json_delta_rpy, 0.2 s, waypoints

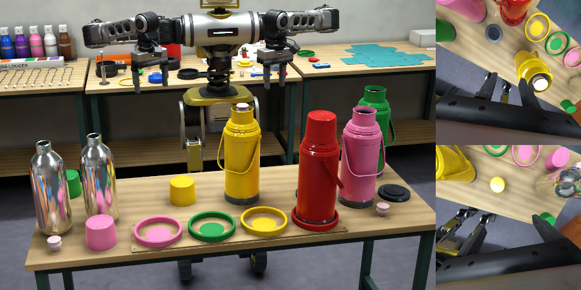R 431 -291 409, 1 0 -100, 51 -86 0, 97. L 490 110 410, 0 0 -100, 32 -95 0, 46. Base. Camera 2175 -327 973, -90 13 -41, 15 99 -1

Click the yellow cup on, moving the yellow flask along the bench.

{"right": {"position": {"x": 0.1, "y": -0.1, "z": -0.2}, "rotation": {"roll": 0.0, "pitch": 0.4, "yaw": -0.3}, "grip": 0.89}, "left": {"position": {"x": 0.3, "y": -0.3, "z": -0.3}, "rotation": {"roll": -0.2, "pitch": 0.1, "yaw": -0.1}}, "base": {"forward": 16.5, "left": 0.0, "turn_left": 0.0}}
